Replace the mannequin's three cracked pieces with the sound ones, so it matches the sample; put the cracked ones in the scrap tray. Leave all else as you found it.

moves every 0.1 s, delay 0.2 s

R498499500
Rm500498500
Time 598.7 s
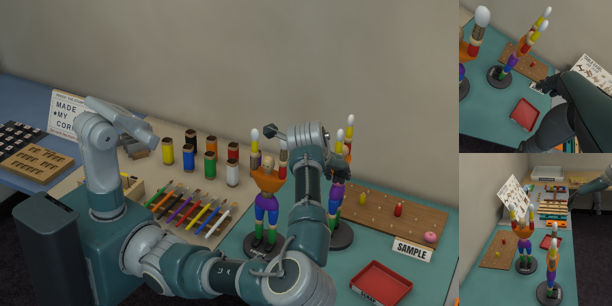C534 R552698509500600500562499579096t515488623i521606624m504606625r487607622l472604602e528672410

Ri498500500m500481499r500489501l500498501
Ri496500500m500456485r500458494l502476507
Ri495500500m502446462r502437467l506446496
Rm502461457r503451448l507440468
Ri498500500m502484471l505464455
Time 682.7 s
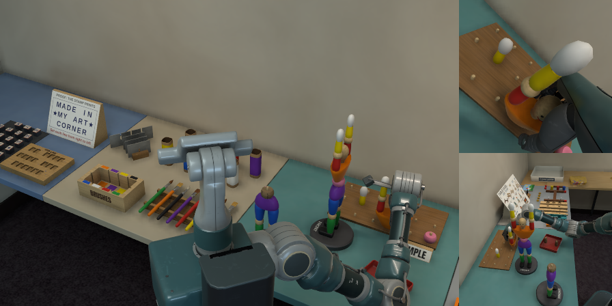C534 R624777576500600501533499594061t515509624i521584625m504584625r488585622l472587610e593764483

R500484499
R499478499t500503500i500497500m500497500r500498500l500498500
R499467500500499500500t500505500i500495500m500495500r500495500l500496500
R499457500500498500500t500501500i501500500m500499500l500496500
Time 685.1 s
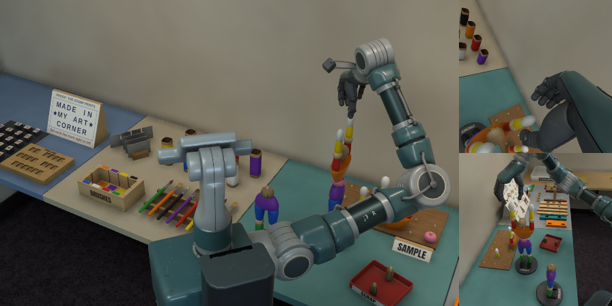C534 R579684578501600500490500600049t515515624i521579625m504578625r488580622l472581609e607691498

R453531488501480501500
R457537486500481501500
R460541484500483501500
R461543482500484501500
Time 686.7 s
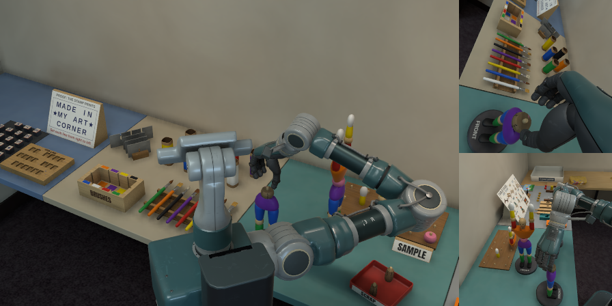C534 R525728558500600500435500576049t515515624i521579625m504578625r488580622l472581609e608705500

R502519495t500505500m500499500
R501519497t500502500m500498500l500499500
R499514499t500506500i500494500m500493500r500494500l500494500
R499508499t500504500i500490500l500491500
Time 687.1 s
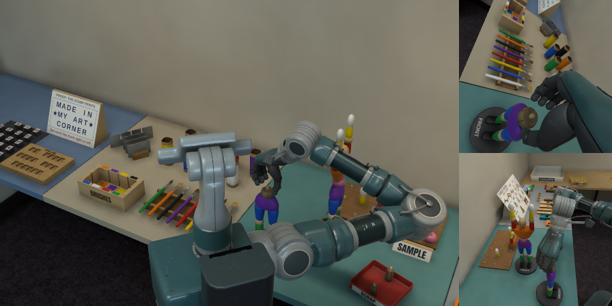C534 R525734556500600500435500576045t515518624i521577625m504577625r488577622l472579609e609711499

R499503499t500504500i500496500r500494499l500496500
Rt500504500i500496500m500496500r500495500l500496500
hold
Rt500501500i500499500m501500500r500496500l500496500
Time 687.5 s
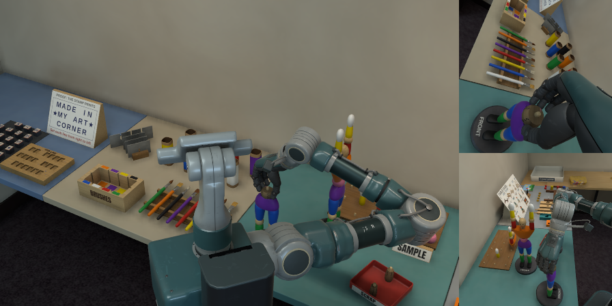C534 R525737557500600500435500576034t515522624i521570625m504571625r488571622l472572609e609714498

Rt500506499i500498500m500499500r500496500l501496500
Rt501511498i500496499m500498499
Rt501514496i500493498m500496498
Rt501510498i500494499
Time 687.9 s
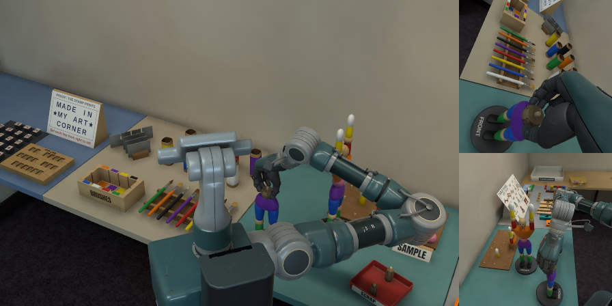C534 R525737557500600500435500576032t515523624i521569626m504570626r488566622l472568609e609713498

Rt500508499m500494499r500498500l500498500
hold
Rt500509498
R499499499m500496499
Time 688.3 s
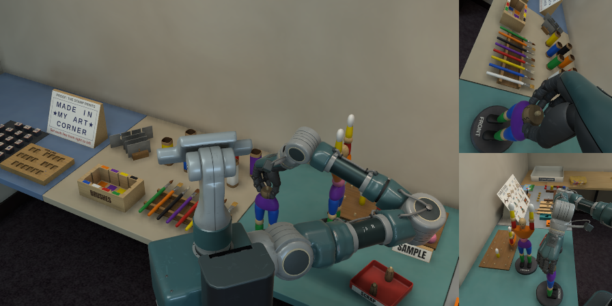C534 R525737557500600500435500576030t515525624i521569625m504570625r488564622l473566609e609713498

R499497499
R499493499t500508498
R499488499m501496499
R500486498
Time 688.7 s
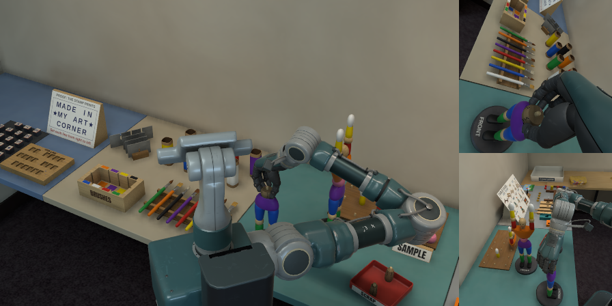C534 R525736557500600500435500576030t515524624i521568626m503570626r488563622l473565609e609713498

R503486495t500509498
R507489490500499500500t500510498
R516500479500497500500e501544487
R526511469500495500500e498568476
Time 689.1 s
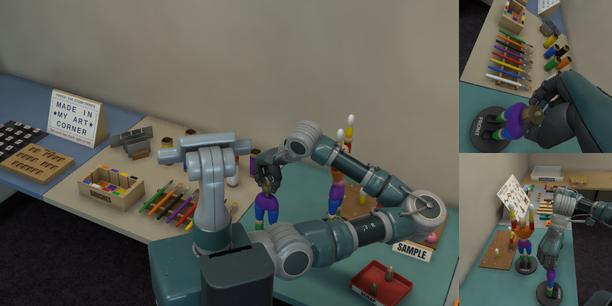C534 R526731556500600500435500576030t515524624i521568626m504570626r488563622l473565609e609711499

R535520465501492500500t501510498m500495498e490581467
R538524468501490499500t501512497i499494498
R542528476500488499500t501513497i499493498m500494498
R545530484499487499500t501514497e484545458
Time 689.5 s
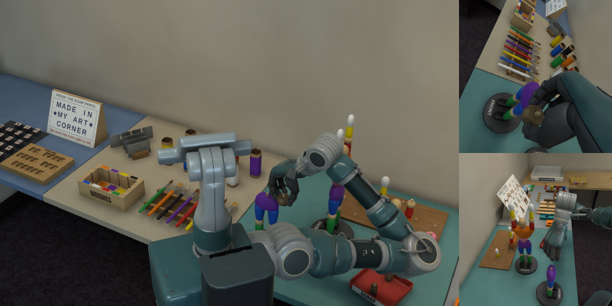C534 R538736544499600501429498570030t515524624i521568625m504569625r488563622l473565609e608735490

R548531490500487499500e490526455
R549530493500489499500e497509455
R550528491500493499500e499501456
R549526487500496499500e499497457
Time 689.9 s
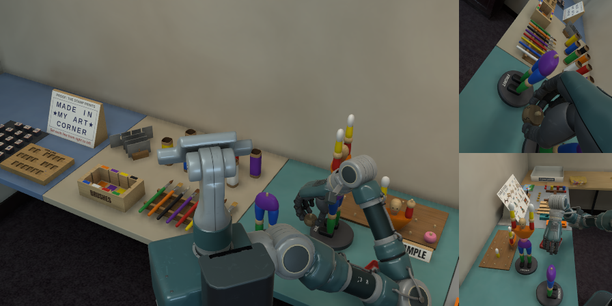C534 R557748538499600502418499557029t515524624i521568625m503569625r488563622l473565609e601755474

R548524481e498494456
R547523478501498499500e495497461
R546523475501498499500e491503468
R544523473500497500500
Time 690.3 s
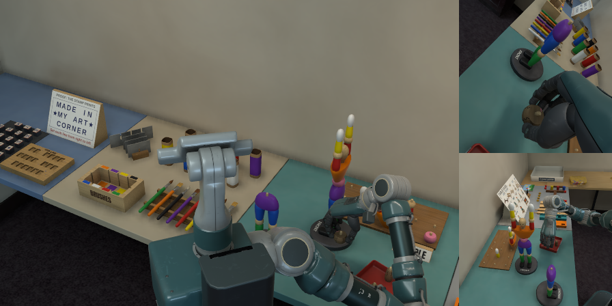C534 R577759532500600502415499552029t515525624i521568625m503569625r488563622l473565609e600754456

R542524472
R539525474500498499500
R528524481
R516520488
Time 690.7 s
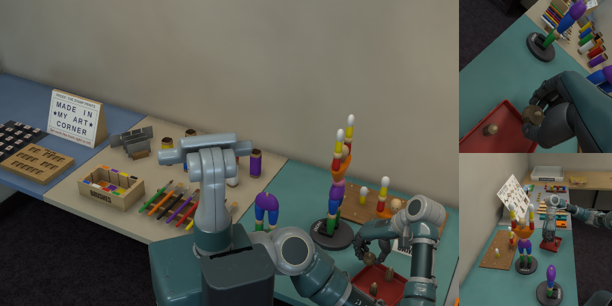C534 R596769521499600502413498549029t515525624i521568625m503569625r488563622l473565609e596756444

R506512495
Rt499509498i500495499m501495498
R499500501
Rm501495499
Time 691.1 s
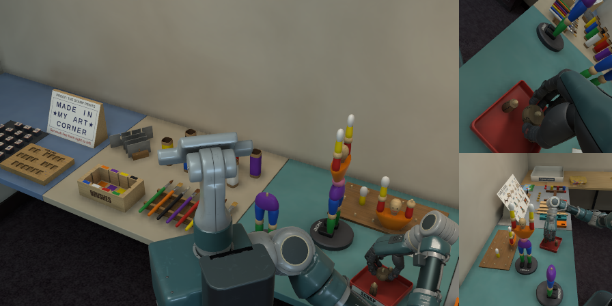C534 R602776517500600502413499549029t515524624i521568625m503569625r488563622l473565609e593758439

Rt500509498
hold
R498500501
R498500502
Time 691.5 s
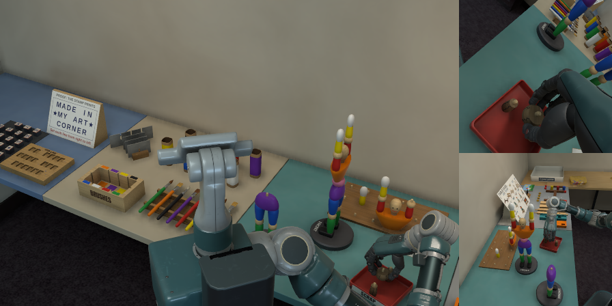C534 R602776517500600502413499549030t515524624i521568625m504570626r488563622l473565609e593758439

hold
hold
hold
R500507499
R500515499
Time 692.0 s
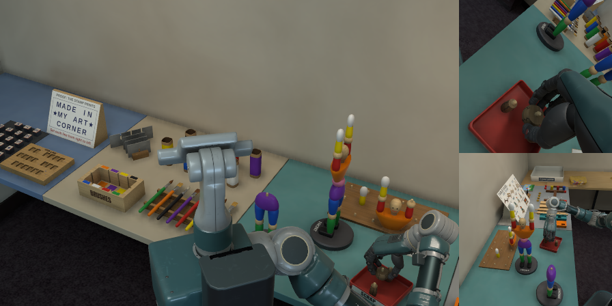C534 R602776517500600502413499549030t515524624i521568625m504570626r488563622l473565609e593758440

R500520499
R500520500t501510498i499495499m500495498
R500516500
R499511500t501508499i499496499m500496499
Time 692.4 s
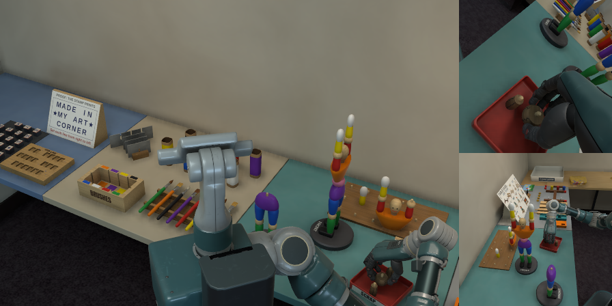C534 R603782517500600502413499549030t515524624i521568625m504570626r488563622l473565609e592759439

R499505500t500503500i500499500m500499500
R499502500t499500500i501500500m500501500r500501500l500501500
Rt500499500i501501500m500502500r500502500l500502500
Rt500498500i500502500m501502500r500503500l500503500
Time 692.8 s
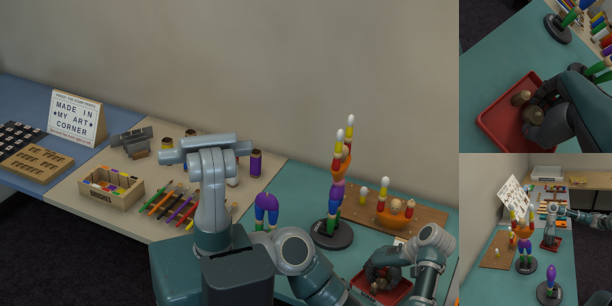C534 R603786517500600502413499549031t515523624i521568625m504570626r488563622l473565609e590761438

Rt500498500i500503500m501502500r500503500l500503500
Rt500495500i500506500m500505500r500507500l500507500
Rt500493500i500508500m500507500r500514500l500513500
Rr500511500l500512500
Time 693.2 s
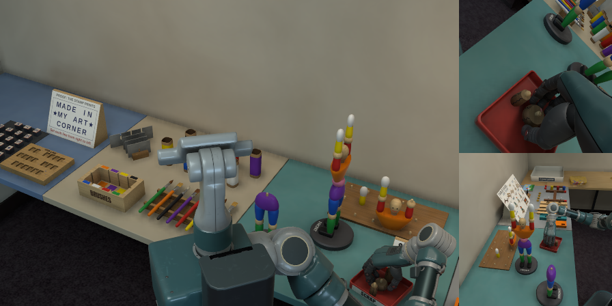C534 R603787517500600502413499549036t515521624i522571625m504573626r488566622l473568609e590761438

Rr500507500
hold
hold
hold
hold
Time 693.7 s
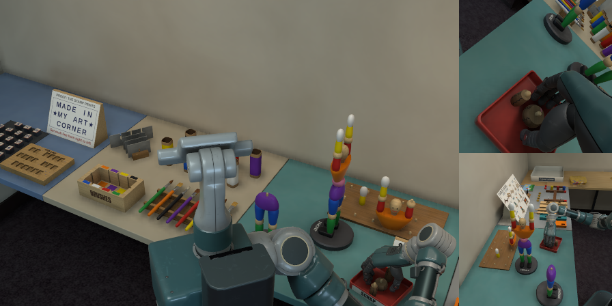C534 R603787517500600502413499549049t515515624i522578625m504579626r488579622l473582610e590761438

R499496500
R499491500
R499485500
R499479501
R504473506500503500500
R510468512499508500500
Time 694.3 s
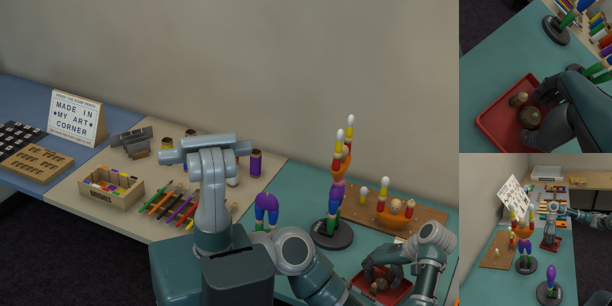C534 R603784517500600502413499549049t515515624i522578625m504579626r488579622l473582610e591760438

R519468520499513500500
R525472526500517500500
R529479528500519500500
R529485527500519500500
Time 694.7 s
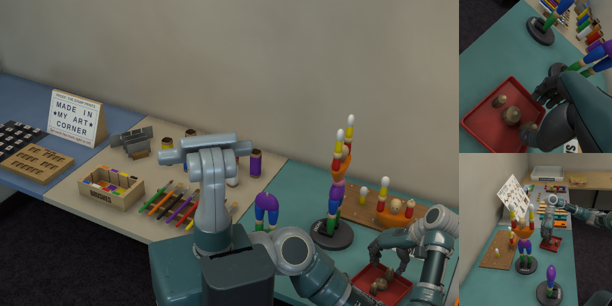C534 R606773520500600502416499555049t515515624i522578625m504579626r488579622l473582610e596756443

R528490525500519499500
R528493524500519499500e509489514
R529496522500519499500e509489513
R529498522500519500500
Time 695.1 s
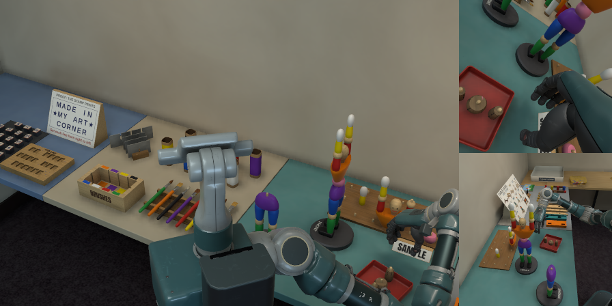C534 R619765532500600501436499577049t515515624i522578625m504579626r488579622l473582610e601752452

R529500522500519500500
R528501524500519499500
R528504525500519499500
R528507528500519499500
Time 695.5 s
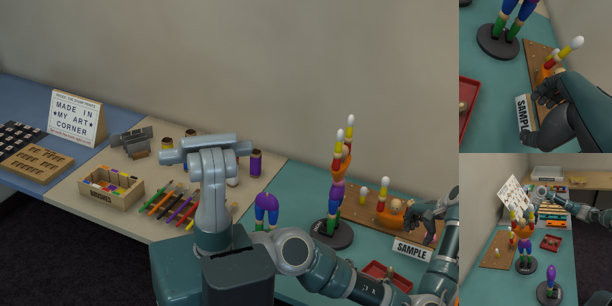C534 R630763540499600501456499590049t515515624i522578625m504579626r488579622l473582610e605748457

R527513533500519499500
R524519535500518499500
R517524529500514499500
R508525519500508499500e500498512
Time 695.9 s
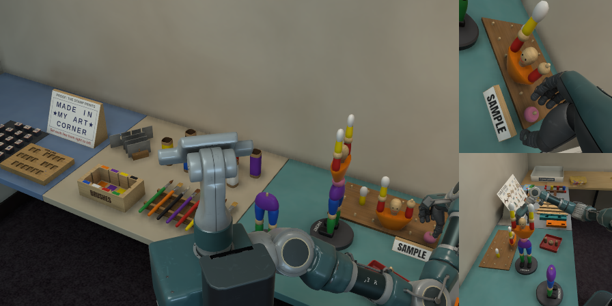C534 R643767553500600500485500599049t515515624i522578625m504579626r488579622l473582610e607744465

R502517509501504499500e500500505
hold
hold
hold
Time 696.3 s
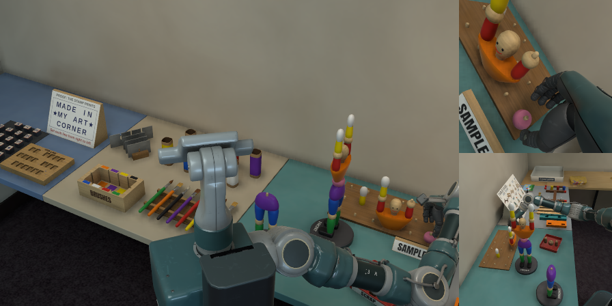C534 R649775562500600500499500600049t515515624i522578625m504579626r488580622l473582610e607743471

R499500499
hold
R499500499
R499500498
hold
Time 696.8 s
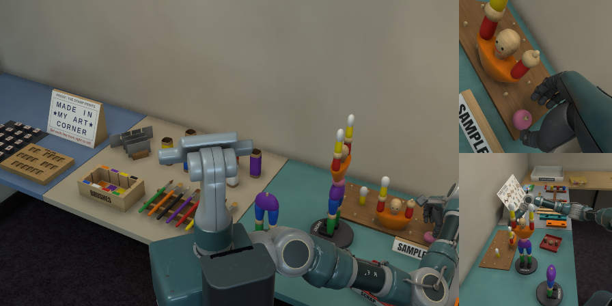C534 R649776562500600501500499600049t515515624i522578625m504579626r488579622l473582610e607744470

hold
hold
R498507500
R498515500t500502500i499499500m500499500r500498500l500499500
R499520499i499498500m500498500l500498500
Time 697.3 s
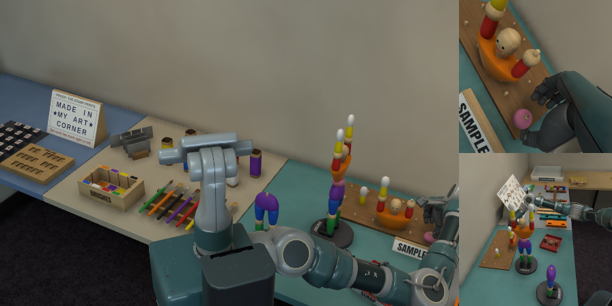C534 R649776562500600501499499600049t515515624i522578625m504579626r488579622l473582610e607744470

R499518499t500504500i500497500m500497500r500497500l500499500
R499513499t500509500i500492500m500492500r500494500l500494500
R499507500t500505500i500495500m500494500l500490500
R499503500t500504500i500494500m500494500r500494499
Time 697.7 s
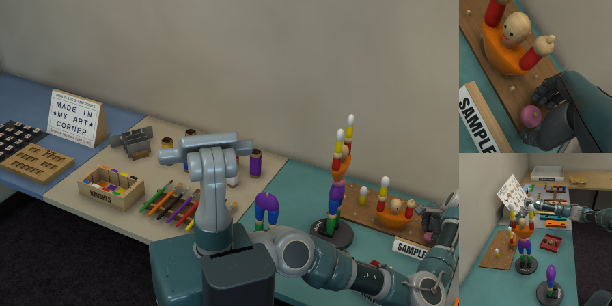C534 R648784562500600501499499600044t515518624i521576626m504576626r488577622l473580610e606746470

Rt500504500i500496500m500495500r500495499l500497500
Rt500504499m500498499l500499500
Rt501510498i500496499m500498499r500495500l500496500
R499499499t501514496i500493498m500496498
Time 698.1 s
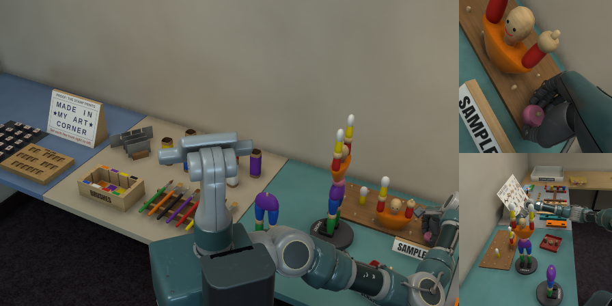C534 R648785562500600501499499600032t515523625i521569626m504570626r488569621l472571610e606747470

R499496499t501511497i500495498
R499493499t501509499i500494499m500495499r500497500l500497500
R499488499
R498484499
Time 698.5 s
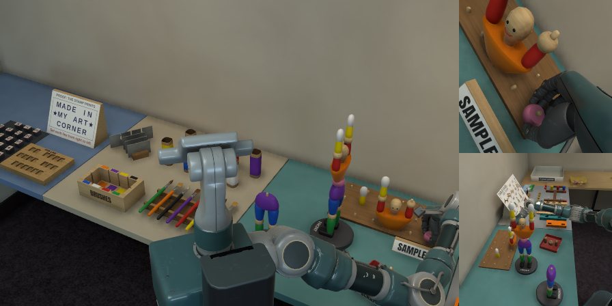C534 R649784562500600501500499600030t515525624i521569625m504570625r488565621l472567610e606747470

R494479495500499500500t500509498
R487475490t500509498i499495499m500496499
R476471482500497500500t500507498i499496499
R465470475500495500500t500506499m500497499
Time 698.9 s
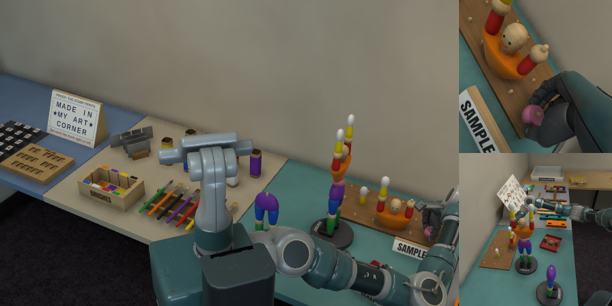C534 R648779561500600501499499600030t515524625i521569626m504570626r488563621l472565610e606746469

R458470472499494500500i500496499e495505472
R456471473499493501500t501510498i500495499m500496499e496503476
R454471476500492501500t501512498e496503481
R453472478500492501500i500495499
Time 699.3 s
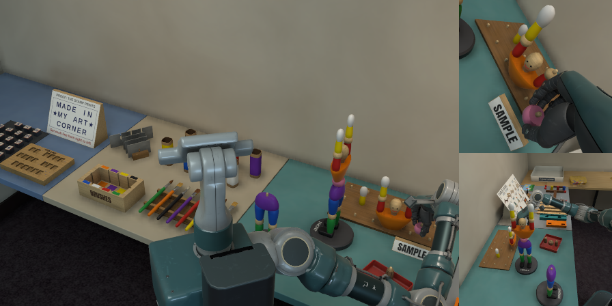C534 R633766551501600501492500600031t515524625i521568625m504569626r488563621l472565610e605748460

R452472480499491501500t501512497i500493498m500495498r500499500l500499500
R451471482499491501500t500510498i500494499
R450472483500490501500t500508498m500496499
R450472484500490501500m501496499
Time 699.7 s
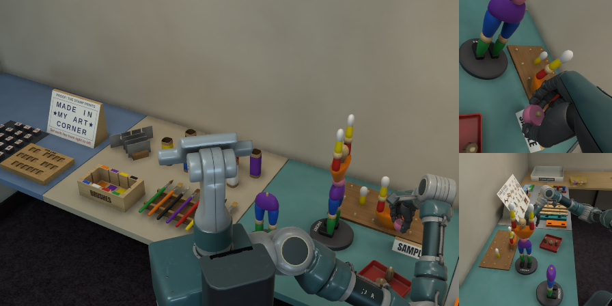C534 R615754542501600501481500598030t515525625i521568625m504569626r488562621l472564610e603749453

R449472486499490501500i500495499
R449472488499490501500e506491508
R448473491500489501500e507490512
R447473492500489501500e509488517
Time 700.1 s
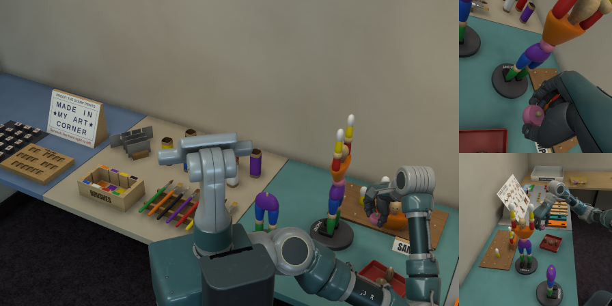C534 R595743536501600500468500595030t515524624i521568626m504569626r488562621l472564610e603749453

R446475495500490500500e510485523
R445476499500490500500e512480527
R444479505499490501500e512475533
R445483512499491501500e512470536
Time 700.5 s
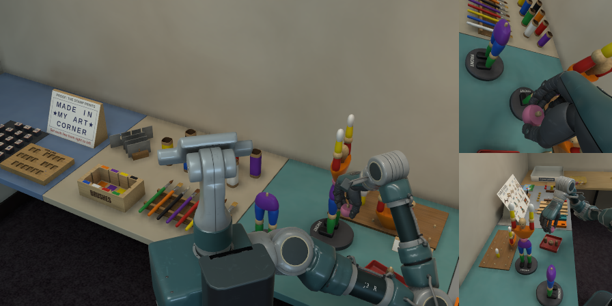C534 R574733533501600501455500589030t515524624i521568626m504569626r488562621l472564610e607744459

R447488520500492501500e510466536
R450493527500492501500
R454499534500492501500t501510498
R458504540500493501500
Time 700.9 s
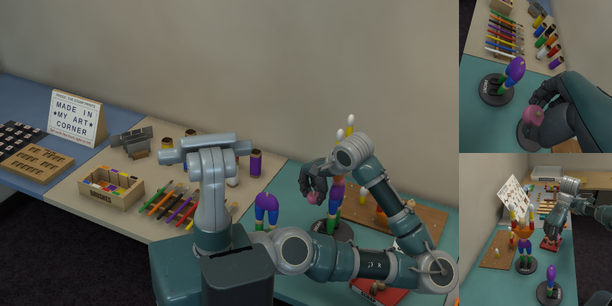C534 R554727537501600500445500584030t515524624i521568626m504569626r488562621l472564610e611731474

R463510541501495501500
R467513539501496501500
R474513526
R482512513501499500500
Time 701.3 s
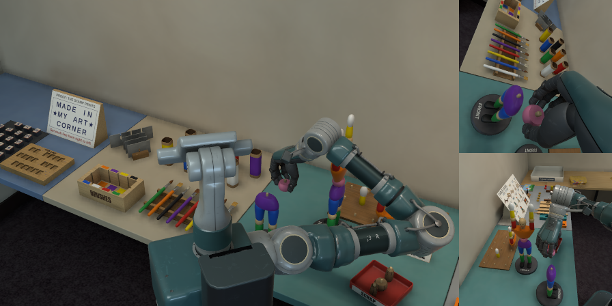C534 R535729554500600500436500577030t515524624i521568626m504570626r488562621l472564610e611716490

R491507504
Rt501507499i499496499
hold
hold
